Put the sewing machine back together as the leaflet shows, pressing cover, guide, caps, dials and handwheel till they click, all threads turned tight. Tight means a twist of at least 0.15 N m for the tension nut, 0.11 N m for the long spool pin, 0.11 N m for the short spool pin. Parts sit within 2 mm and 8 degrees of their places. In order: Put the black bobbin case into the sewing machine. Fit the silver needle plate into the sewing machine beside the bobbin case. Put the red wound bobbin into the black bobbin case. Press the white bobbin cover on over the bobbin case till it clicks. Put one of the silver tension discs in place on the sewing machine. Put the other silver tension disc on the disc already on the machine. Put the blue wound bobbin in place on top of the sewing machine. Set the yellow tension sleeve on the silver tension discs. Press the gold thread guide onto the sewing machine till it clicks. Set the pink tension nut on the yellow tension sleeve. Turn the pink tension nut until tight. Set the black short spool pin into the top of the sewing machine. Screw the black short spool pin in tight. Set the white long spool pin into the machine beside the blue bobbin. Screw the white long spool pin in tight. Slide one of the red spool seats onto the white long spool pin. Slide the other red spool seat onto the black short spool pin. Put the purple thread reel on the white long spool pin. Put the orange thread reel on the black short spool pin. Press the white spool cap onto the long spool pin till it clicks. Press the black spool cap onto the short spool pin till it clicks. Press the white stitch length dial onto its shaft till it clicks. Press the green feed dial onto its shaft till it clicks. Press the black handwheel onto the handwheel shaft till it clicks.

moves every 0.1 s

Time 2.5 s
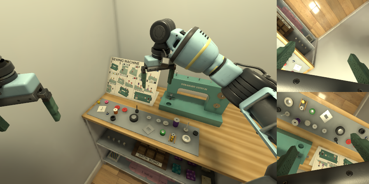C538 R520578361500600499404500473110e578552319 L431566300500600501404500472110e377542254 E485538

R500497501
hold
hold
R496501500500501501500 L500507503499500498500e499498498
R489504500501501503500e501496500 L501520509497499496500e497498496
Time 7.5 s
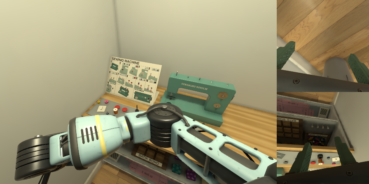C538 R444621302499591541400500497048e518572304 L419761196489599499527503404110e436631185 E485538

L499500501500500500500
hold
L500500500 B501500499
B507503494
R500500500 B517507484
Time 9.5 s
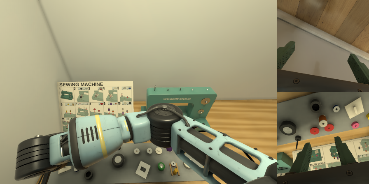C538 R444621302498592540400500497048e518572303 L419761196489599499527502404110e436631185 E485538

hold
hold
hold
hold
hold
hold
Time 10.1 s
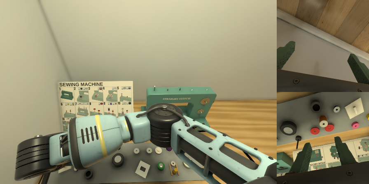C538 R444621302498591540400500497048e518572304 L418761197489599499527503404110e436631185 E485538

hold
hold
R500501500
R500504500
R501510499
R501521498
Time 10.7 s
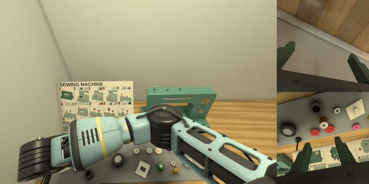C538 R444624302498591541400500497048e518573303 L418761197489599499527503404110e436631185 E485538

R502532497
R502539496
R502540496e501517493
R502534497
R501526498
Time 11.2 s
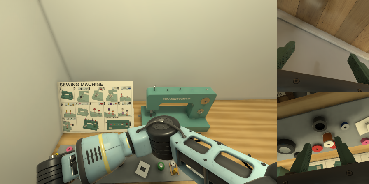C538 R445643300499591541400500497048e519581300 L418761197489599499527503404110e436631185 E485538

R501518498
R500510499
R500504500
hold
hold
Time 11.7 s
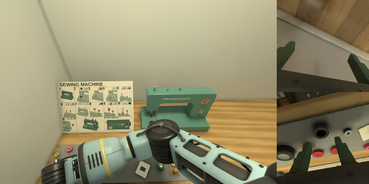C538 R445647300498591541400500496048e519584299 L418761197489599499527503404110e436631185 E485538

hold
R500502500
R500506499
R500509499
R500511499
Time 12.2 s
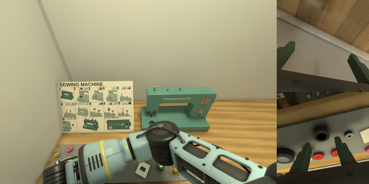C538 R445650300498591540400500497048e519585298 L418761197489599499527503404110e436631185 E485538

R500511500
R500509500
R500506500
R500505500
hold
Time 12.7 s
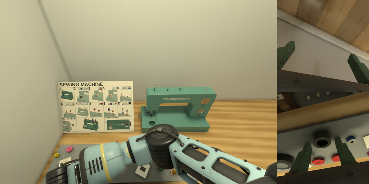C538 R445654300499591541400500496048e519588297 L418761197489599499527503404110e436631185 E485538

hold
hold
R500500500500500500478
hold
hold
hold
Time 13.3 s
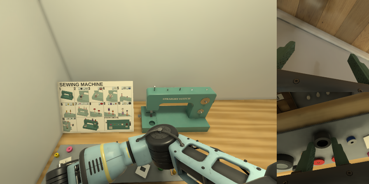C538 R445654300498591541400500496033e519588297 L418761197489599499527503404110e436631185 E485538

hold
hold
R500494500500500500490
R500487500e499491505
R501478501
R504474503
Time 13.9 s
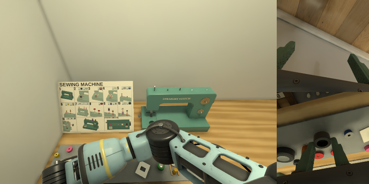C538 R446647300498591541400500496033e519585299 L418761197489599499527503404110e436631185 E485538

R512476508
R522481515
R533488523
R540493528e540492523
R544495530e545491522
